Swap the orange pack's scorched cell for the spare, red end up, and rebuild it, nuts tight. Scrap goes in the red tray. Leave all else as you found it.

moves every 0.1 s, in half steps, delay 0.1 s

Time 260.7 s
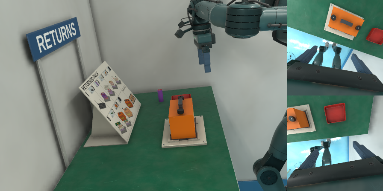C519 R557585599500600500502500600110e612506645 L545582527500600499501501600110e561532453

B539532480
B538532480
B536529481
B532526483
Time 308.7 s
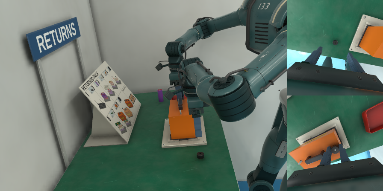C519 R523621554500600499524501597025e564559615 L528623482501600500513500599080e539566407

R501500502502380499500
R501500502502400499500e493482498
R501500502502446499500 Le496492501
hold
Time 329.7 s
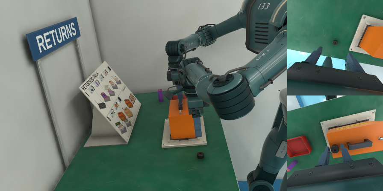C519 R523620554500600500476500403033e566569614 L528623482501600500513500599080e538565407

R500502500500620500500
R500500500500620500500e505514496
R500500500500620500500
R499500498498612501500
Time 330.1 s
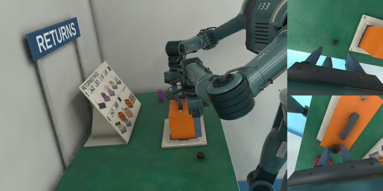C519 R523620554500600500409500458033e567573613 L528623482500600500513500599080e538565407

R500500500500570500500
hold
R500500500
hold
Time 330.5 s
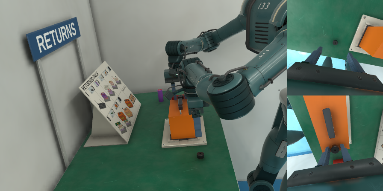C519 R523620554500600500401500510033e568575611 L528623482501600500513500599080e539565406

R500500500500500500484
hold
hold
hold
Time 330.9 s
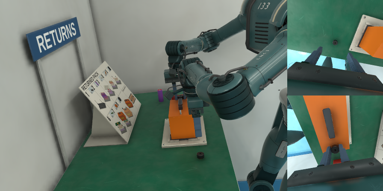C519 R523620554500600500401500510025e568575611 L528623482501600500513500599080e539565406

R500500500500492500500
R500500500500452500492
R500500500500408500500
R500500500500390500500
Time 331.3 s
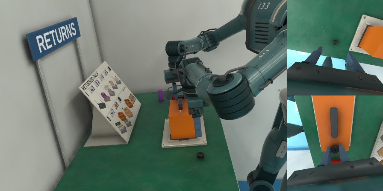C519 R523620554500600500401500485024e568574612 L528623482500600500513500599080e539565407

R500500500500386500500
R500500500502384499500
R500500500502384499500
R500500500502386499500
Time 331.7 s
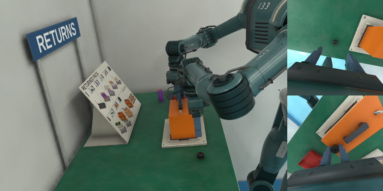C519 R523620554500600500446500416024e567570613 L528623482500600500513500599080e539565407

R500500500502386499500
R498500501502386499500
R498500501502386499500
R498500501502384499500
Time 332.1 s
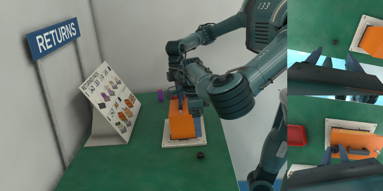C519 R523620554500600499518499402024e566567614 L528623482500600500513500599080e538565407

R498500501502384499500
R498500501503386501500
R498500501503386501500
R498500501503384501500
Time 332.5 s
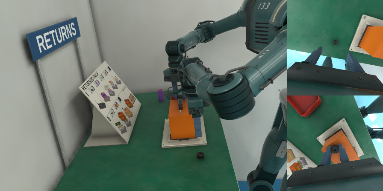C519 R523620554500600499591499459024e565564615 L528623482500600500513500599080e539565406

R498500501503384501500
R498500501503386501500
R499500503503386501500
R499500503502384499500
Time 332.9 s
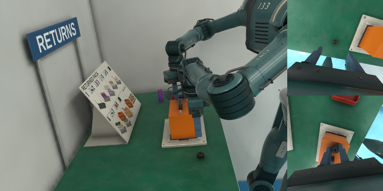C519 R523620554500600500590500543024e564561615 L528623482500600500513500599080e539565406

R499500503502384499500e494480502
R500500500502386499500
R500500500502386499500
R501500502500384500500
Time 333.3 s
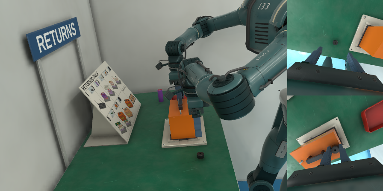C519 R523620554500600500526500596024e563558615 L528623482501600500513500599080e538565407

R501500502500386500500
R499500503502386499500
R499500503502392499500
R499500503502432499500
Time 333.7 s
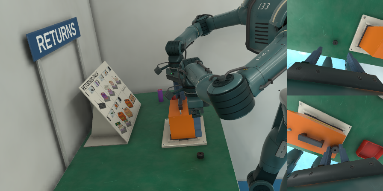C519 R523620554500600500453500588024e563556616 L528623482500600500513500599080e538565407

hold
hold
hold
R499498503
R499492503
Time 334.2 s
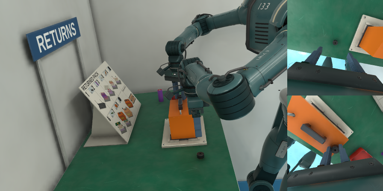C519 R523620554500600500429500570024e563555616 L528623482500600500513500599080e538565406

R499488503
R501488502
R501488502
R498488501500500500500
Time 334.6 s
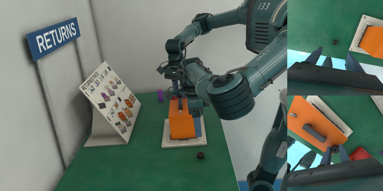C519 R523618554500600500429500570024e563554616 L528623482501600500513500599080e538565407

R498490501
R500494500
hold
hold
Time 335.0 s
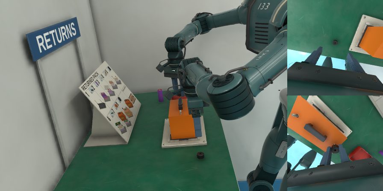C519 R523616554500600500429500570024e563553616 L528623482501600500513500599080e538565407

hold
R500484500 L500488506
R498468505500504500500 L499474515
R484468527500524500500 L493464541
R468484549500546500500 L489462565
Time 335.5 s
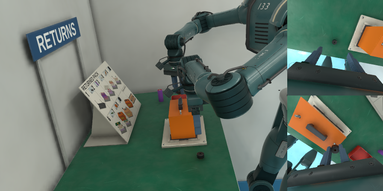C519 R522612554500600500430500571024e563552616 L528620483501600501513499599080e537564408

R456510568500562500500 L487468585
R450534581500570500500 L485478592
R449554579501570502500 L486484594
R453568573501566502500 L487488596
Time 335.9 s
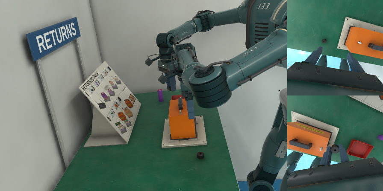C519 R514614568500600500466500594024e566552619 L525613500501600500513500599080e530563425

R458578563499558503500 L485492596
R465586552499550503500 L485496596
R473594539500536500500e490532482 L485502592
R481594526500524500500 L487506585
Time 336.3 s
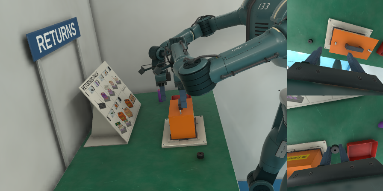C519 R505630582500600500511500599024e567559619 L522611521501600500513500599080e527563446

R491576511501512502500 L490508563
R499552503 L494510538e504494537
R499524498 L497508516
R499506498
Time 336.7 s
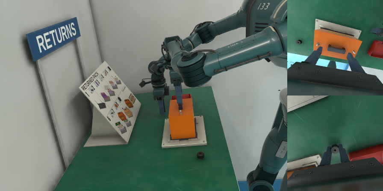C519 R502647586500600500522500598024e565565615 L520613535500600500513500599080e528562460

L500500500
hold
L500502500
R500504500 L500516500
R500508500 L502530499
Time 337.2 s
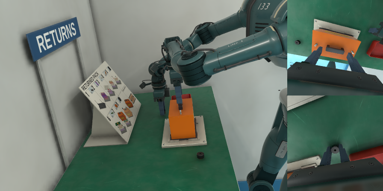C519 R502648586500600500522500598024e565565615 L520613536500600500513500599080e528562460

R500510500 L502534499
R499508498 L500530500
L500518500
hold
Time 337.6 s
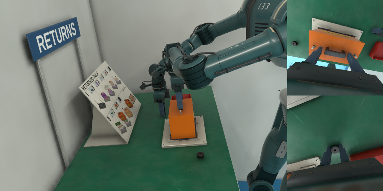C519 R502649586500600500522500598024e565566614 L520619536500600500513500599080e529565460

hold
R500500500
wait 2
L500500500
R500500500500500500516 L500500500500500500473
hold
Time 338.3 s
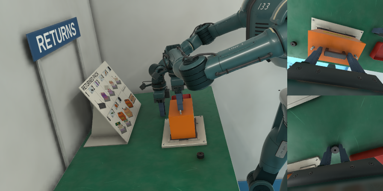C519 R502649586500600500522500598024e565566614 L520620536500600500513500599080e529565460

hold
hold
hold
hold
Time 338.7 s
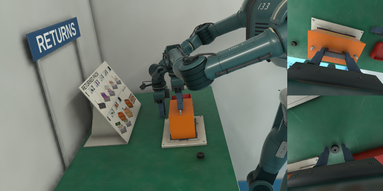C519 R502649586500600500522500598040e565566614 L520620536500600500513500599063e529565460

hold
L500488500
L500474500
L498456501
L500442500
L500436500
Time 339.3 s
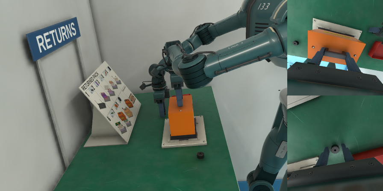C519 R502649586500600500522500598040e565566614 L520615536500600500513500599063e528563460

L500438500
L500438500
L500438500
R500490500 L500438500
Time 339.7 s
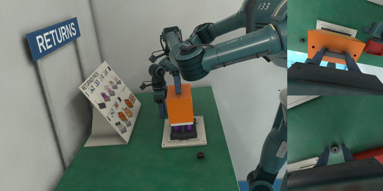C519 R502649586500600500522500598040e565566614 L520602536500600500513500599063e527557461

R500474500 L499440498e494456500
R500448500 L494444483e490446484
R501426497 L482450462e489454463
R504410488 L470460436e488452441
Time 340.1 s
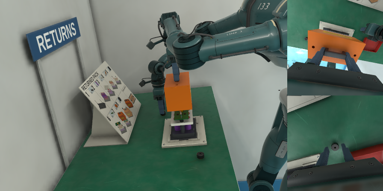C519 R502643586500600500522500598040e566563616 L519589535500600500513500599063e525548460

R512406473 L461470418e490462421
R517412456500498500500 L456482409e496484415
R520420442 L455492408498502501500e501498417
R527434431501498497500 L455506408e504506420
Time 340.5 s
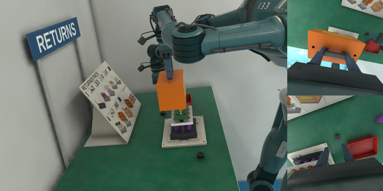C519 R504623580499600500521500598040e567555619 L511582518500600501513499599063e524541444

R528442423501496497500 L456514409e510510425
R529454414500496500500 L457526411e514514425
R532464409500496500500 L459538417
R536478407 L463556424
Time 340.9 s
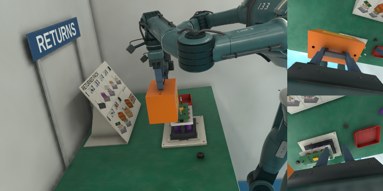C519 R510611564499600500519500598040e562551616 L501585498500600500514500599063e526543427

R535488405498496501500 L466568433
R534508408498496501500 L473580446
R531526417500496500500 L479588459
R520536447 L486592473
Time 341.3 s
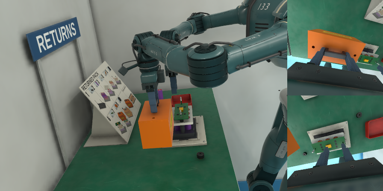C519 R518608543499600500516500599040e555552608 L494600483500600500514500599063e530550417

R505534479 L490592484
R501522497 L495574493
R501510502 L499548498
R501502502 L500522500
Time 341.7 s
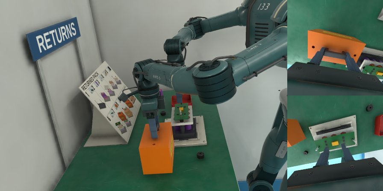C519 R520614536500600501515499599040e552556603 L492618479501600500514500599063e532559415

L501508502
hold
hold
R500510500 L500500500
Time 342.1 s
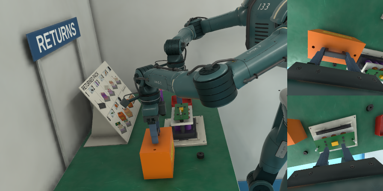C519 R520615536500600500515500599040e552556603 L492623479500600500514500599063e532561415

R502520499 L500504500
R504536499 L500508500
R502544499 L500508500
R500538500
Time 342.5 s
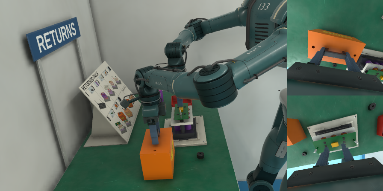C519 R520618536500600500515500599040e552558603 L492624479500600500514500599063e532561415

R500524500
R500512500
hold
R500500500
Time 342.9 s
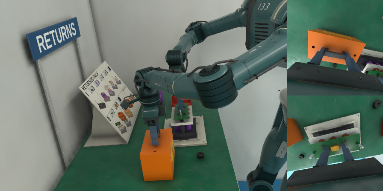C519 R521625536500600501515500599040e553561602 L492624479500600500514500599063e532561416

hold
R500498500499500498478 L502500499500498500536
hold
L500502500
hold
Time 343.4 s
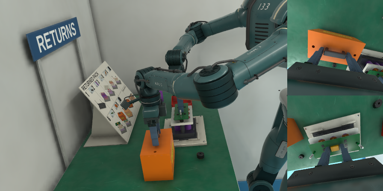C519 R521625536500600500515500599029e553561602 L492624479500600500513500599076e532561415

hold
hold
R500498500500500500492
R500486500
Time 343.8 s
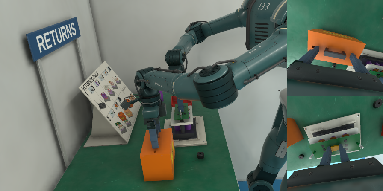C519 R521625536500600500515500599025e553561602 L492625479500600500513500599099e532562415

R500472500 L500496500
R500458500 L500482500
R501450504 L500466500
R510448516 L500454500
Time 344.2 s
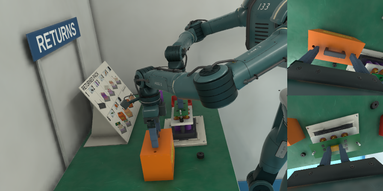C519 R521621536500600500515500599025e552558603 L492624479500600500513500599099e532561415

R517452532 L505450507501506502500
R530462557 L521460543500534500500
R544470578 L539470582500566500500
R550482589 L551480603500582500500
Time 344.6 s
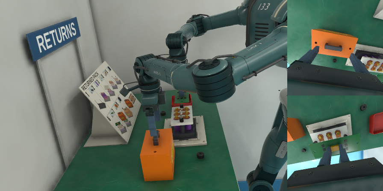C519 R524609543500600500515500599025e557553610 L494614483500600500523500597099e531557417

R550494590500498500500 L553488604500584500500e477488574
R550506589 L553494604500584500500
R550518589 L552496607500584500500
R549532587 L552500607500584500500
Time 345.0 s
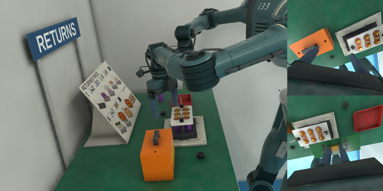C519 R535607563499600500514500599025e575551626 L505610506500600500576500565099e526555433

R545544582 L551506605500584500500
R539558571499498498500 L550514601500582500500
R534572562 L545520592502574499500
R528584550 L529524558502546499500
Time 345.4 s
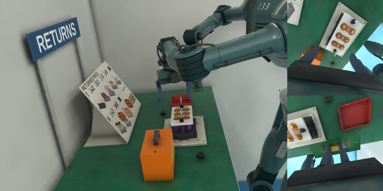C519 R545617580500600500513500599025e595550634 L516612529500600499600500507099e525556454

R521592537 L508524518
R512596523 L500516500
R506590513e485520494
R504570505 L500502500
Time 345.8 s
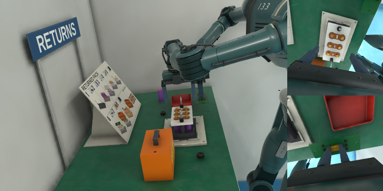C519 R550636589501600500513500599025e601553635 L520616536500600500599500487099e527558461

R501544502
R500522500
hold
hold
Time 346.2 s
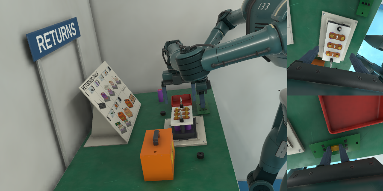C519 R551648590500600500513500599025e598556634 L520616536500600500599500487099e527558461

hold
hold
R500506500 L497510499e499496498
R500512500 L497522499
R500510500 L498538501
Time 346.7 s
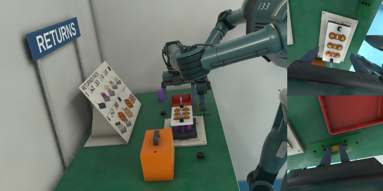C519 R551648590500600500513500599025e598556634 L520618536500600500599500487099e527558460

L500552500
L498556501
L498554501
L501540502
